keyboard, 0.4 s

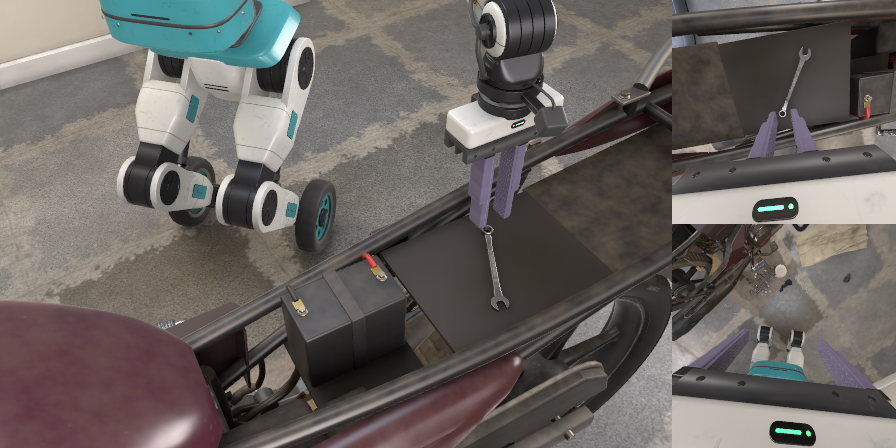R -440 312 863, 0 100 0, -95 0 31, 128. L 171 585 578, 1 100 -3, -90 0 -44, 26. Camera 1354, -4 72 69, 100 5 0

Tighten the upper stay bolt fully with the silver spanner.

L> f9 e14 x3
